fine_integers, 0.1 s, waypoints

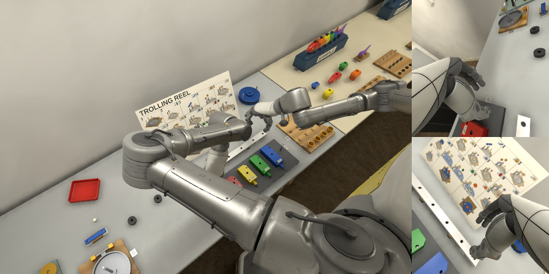R 547 -141 116, 0 1 -100, 93 36 0, 50, tips 13 15 134, 25 82 135, 7 82 135, -11 44 71. L 474 164 107, 0 0 -100, 66 -75 1, 45, tips 14 -20 134, 26 -81 135, 7 -81 136, -11 -43 71. Base. Camera 157 421 952, 47 -35 -81, -60 -80 -1
54748,-14094,11643,-17684,-25878,-52,5041,1280,1537,13409,2534,8182,13544,683,8214,13531,-1061,4352,7096,47436,16425,10686,29332,11111,53,4497,1355,-2000,13408,2614,-8088,13549,700,-8146,13560,-1063,-4343,7080,0,0,0

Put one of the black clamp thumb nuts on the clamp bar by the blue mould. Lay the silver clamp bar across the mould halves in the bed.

54690,-10617,11357,-19138,-24913,-49,4447,1329,1777,13408,2535,8008,13538,683,7971,13533,-1062,4338,7036,48590,18834,10715,28084,14024,31,4496,1310,-1969,13406,2604,-8066,13547,706,-8125,13555,-1063,-4326,7069,-3,-56,2
